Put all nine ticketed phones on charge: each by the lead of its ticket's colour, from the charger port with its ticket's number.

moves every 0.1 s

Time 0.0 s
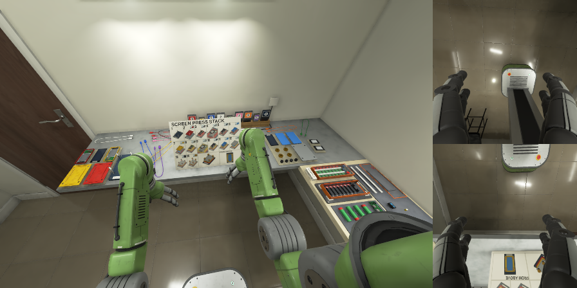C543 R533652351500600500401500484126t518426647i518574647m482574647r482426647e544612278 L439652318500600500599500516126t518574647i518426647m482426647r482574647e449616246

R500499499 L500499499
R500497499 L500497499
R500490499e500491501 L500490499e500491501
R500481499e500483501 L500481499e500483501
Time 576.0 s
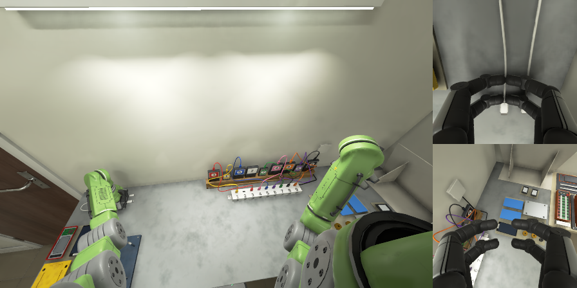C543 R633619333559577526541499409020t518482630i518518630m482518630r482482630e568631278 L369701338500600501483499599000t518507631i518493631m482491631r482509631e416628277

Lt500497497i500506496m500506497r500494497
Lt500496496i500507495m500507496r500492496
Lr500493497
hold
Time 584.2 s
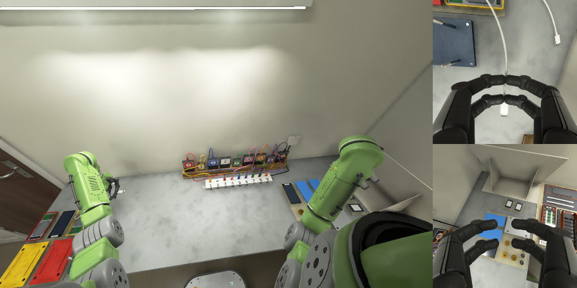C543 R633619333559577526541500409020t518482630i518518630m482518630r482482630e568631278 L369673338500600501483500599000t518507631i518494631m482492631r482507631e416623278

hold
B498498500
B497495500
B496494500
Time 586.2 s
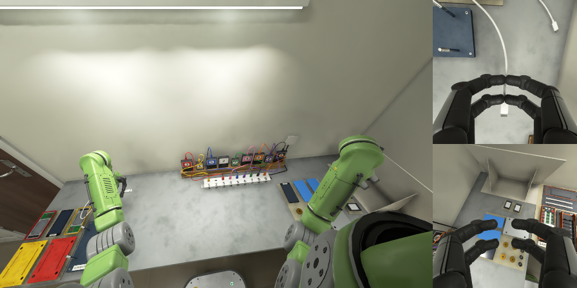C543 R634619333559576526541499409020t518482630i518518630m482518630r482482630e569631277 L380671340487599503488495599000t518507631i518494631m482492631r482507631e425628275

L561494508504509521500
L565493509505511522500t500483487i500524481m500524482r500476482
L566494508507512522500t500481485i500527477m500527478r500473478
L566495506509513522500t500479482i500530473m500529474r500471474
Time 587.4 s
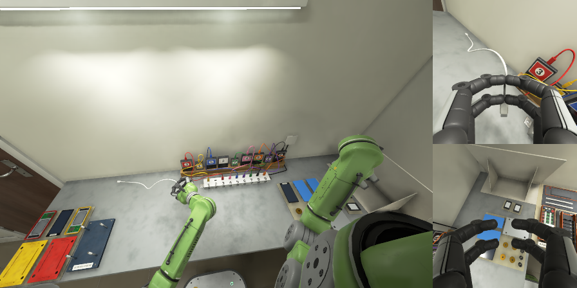C543 R633619334559577526541499409020t518482630i518518630m482518630r482482630e568631278 L453666348442546568562471573000t518506631i518494631m482492630r482507630e452646238

L560504517515521517500
L560504517515521517500
L560504517515521517500
L559505518514521517500
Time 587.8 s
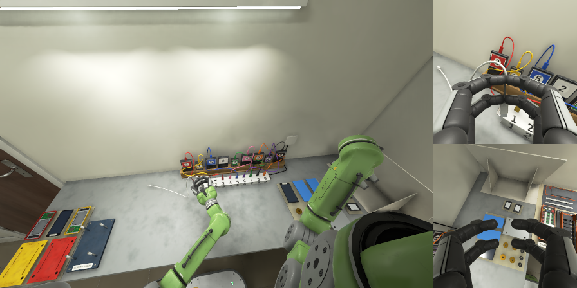C543 R633619334559577526541499409020t518482630i518518630m482518630r482482630e568631278 L478667355457516589586477546000t518506631i518494631m482492630r482507630e456648241

L555507521513521518500
L548509525511521518500
L531513528507517515500
L514516529503512511500
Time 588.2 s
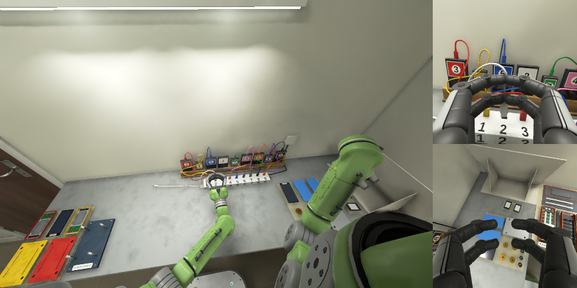C543 R633619334559577526541499409020t518482630i518518630m482518630r482482630e568631278 L498669366481494598598494518000t518506631i518494631m482492630r482507630e462647249

L503517522501507507500
L498515513
L497509505t500476478i500534466m500533468r500467468
Lt500479482i500530473m500530475r500470475
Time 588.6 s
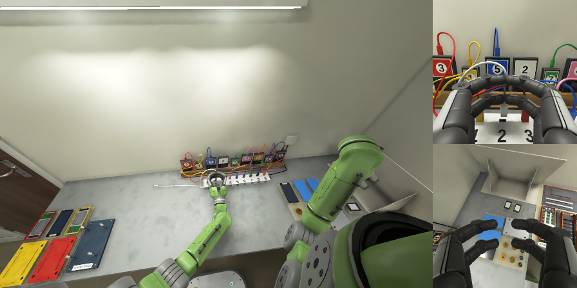C543 R633619333559577526541499409020t518482630i518518630m482518630r482482630e568631277 L499675372488492599599500512000t518506631i518494631m482492630r482507630e465646254

Lt500482485i500526478m500526480r500474480
Lt500485489i500522484m500522485r500479485
Lt500487490i500520486m500520487r500480487
Li500520485m500520486r500480486
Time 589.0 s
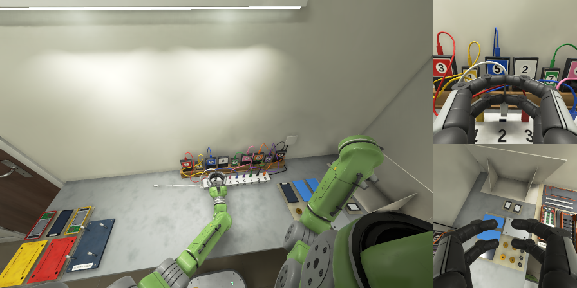C543 R633619334559577526541499409020t518482630i518518630m482518630r482482630e568631278 L499675372488492599599500512000t518506632i518494632m482492631r482507631e465646255

L498499500
L497499500
hold
hold
hold
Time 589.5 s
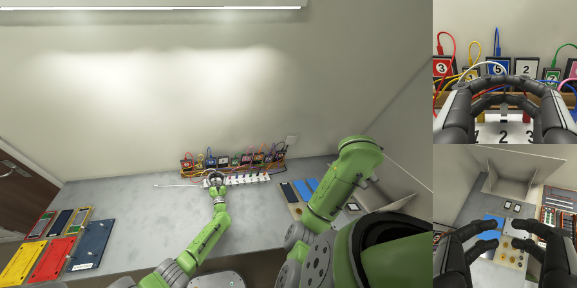C543 R633619334559577526541499409020t518482630i518518630m482518630r482482630e568631278 L499675372488492599599500512000t518507632i518494632m482492631r482507631e465646254

L499501499
L499503499
L499504498
L499504498
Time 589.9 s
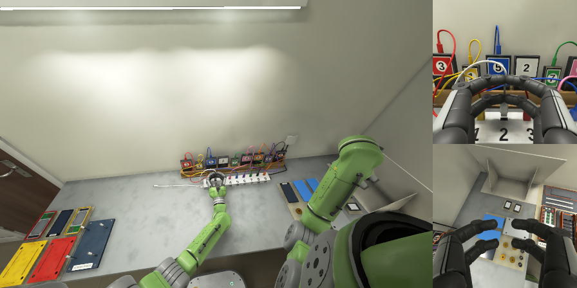C543 R633619334559577526541499409020t518482630i518518630m482518630r482482630e568631278 L499677372488492599599500512000t518507632i518494632m482492631r482507631e465646255

L499504499
L499504499
L499504499
L499504498
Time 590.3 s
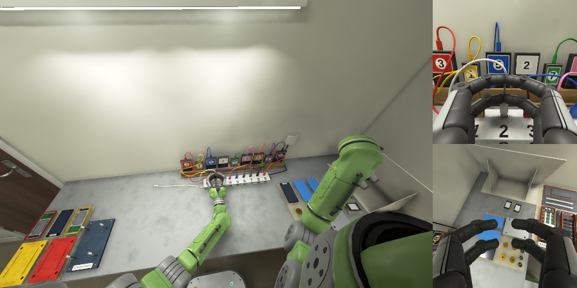C543 R633619334559577526541499409020t518482630i518518630m482518630r482482630e568631278 L499678372488492599599500512000t518507632i518494632m482492631r482507631e466646256

L499505497
L498506495t500484487i500524481m500523482r500477482
L498508495t500481484i500527477m500526478r500474478
L497511496499500500500t500479482i500529473m500529474r500471474
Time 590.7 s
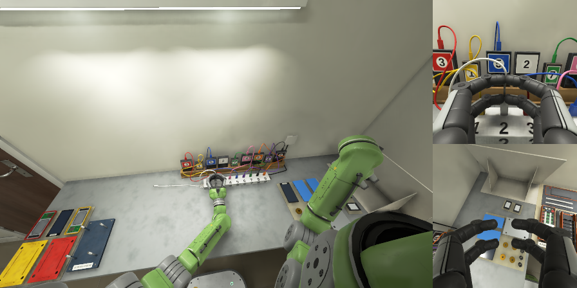C543 R633619334559577526541500409020t518482630i518518630m482518630r482482630e568631278 L499679372488491599599500512000t518506632i518494631m482492631r482507631e466646257

L497513497t500477480i500532470m500532471r500469471
L497514496t500476477i500534465m500534466r500467466
L497512496t500475475i500535463m500535464r500465464
hold
Lt500475476
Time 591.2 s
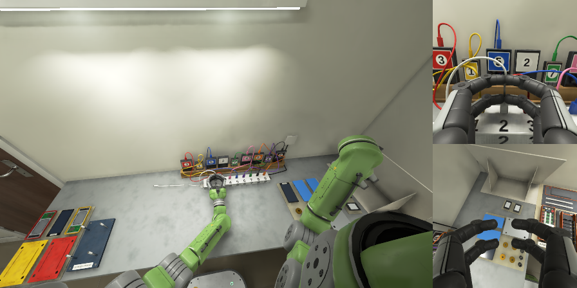C543 R633619334559577526541500409020t518482630i518518630m482518630r482482630e568631279 L499680372488491599599499512000t519506632i518494631m482492631r482507631e467645258

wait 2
L497508497
L498505497
L498502497
L499500498
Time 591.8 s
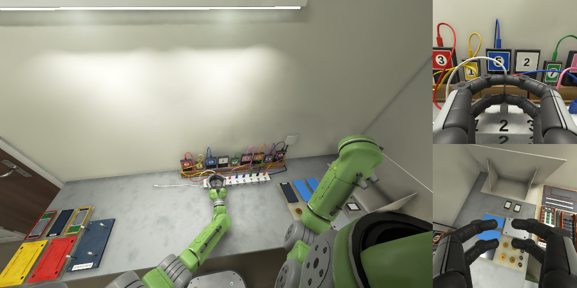C543 R633619334559577526541499409020t518482630i518518630m482518630r482482630e568631278 L499680372488492599599500512000t519506632i518494631m482492631r482507631e467645257

L499498498
L499497497
hold
hold
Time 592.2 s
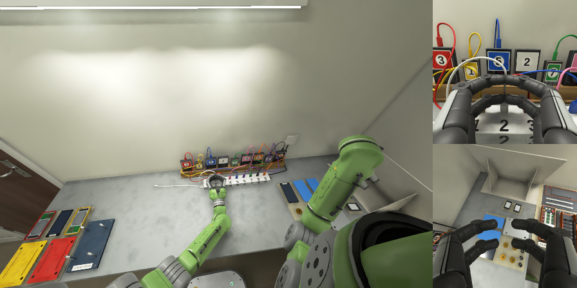C544 R633619333559577526541499409020t518482630i518518630m482518630r482482630e568631277 L498680371488492599599500512000t519506632i518494631m482492631r482507631e466646255

L500498498
L500499498i500535464m500535465r500465464
Lt500482483i500527475m500527475r500473475
L499500498t500497493i500508491m500509491r500492491
